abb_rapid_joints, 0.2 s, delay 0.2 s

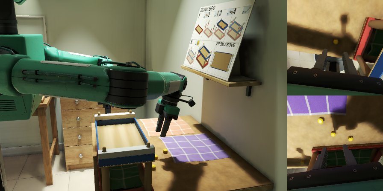R joints 88 29 -98 83 -79 90 46, 611 -146 126, -26 0 -97, 12 -99 -3, 40. L joints 76 29 -88 124 77 -93 94, 416 56 120, 0 0 -100, 0 -100 0, 40. Torso joints 624. Base. Camera 346 -995 518, 21 94 -26, 98 -22 0
T_ROB_R: MoveAbsJ [87.9,29.3,-97.7,83.0,-79.2,90.1,46.1], vmax, fine, tool0;
T_ROB_R: g_MoveTo 39.7;
T_ROB_L: MoveAbsJ [76.1,29.0,-88.2,123.7,76.9,-92.7,94.2], vmax, fine, tool0;
T_ROB_L: g_MoveTo 39.7;
Set_torso [623.7];
Set_base [0.0,0.0,0.0];

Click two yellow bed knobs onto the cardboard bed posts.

T_ROB_R: MoveAbsJ [84.0,29.0,-100.9,83.6,-81.5,84.0,53.0], vmax, fine, tool0;
T_ROB_L: MoveAbsJ [71.1,28.7,-92.2,120.8,69.7,-89.0,92.6], vmax, fine, tool0;
